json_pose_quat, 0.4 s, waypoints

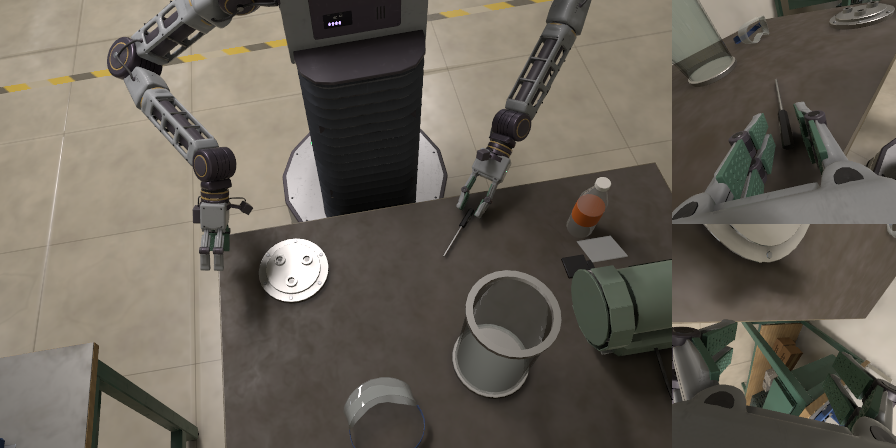R 528 -421 131, 63 -21 -75, 76 1 64, 112. L 441 226 31, 66 -57 -50, -66 -76 0, 38. Camera 1191 -125 1294, -52 0 -86, 14 99 -9
{"right": {"position": [0.528, -0.421, 0.131], "rotation": [0.313, 0.683, 0.638, 0.170], "gripper": 0.112}, "left": {"position": [0.441, 0.226, 0.031], "rotation": [0.176, 0.810, -0.302, 0.470], "gripper": 0.038}}

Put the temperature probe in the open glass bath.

{"left": {"position": [0.441, 0.227, 0.030], "rotation": [0.176, 0.811, -0.302, 0.469], "gripper": 0.000}}
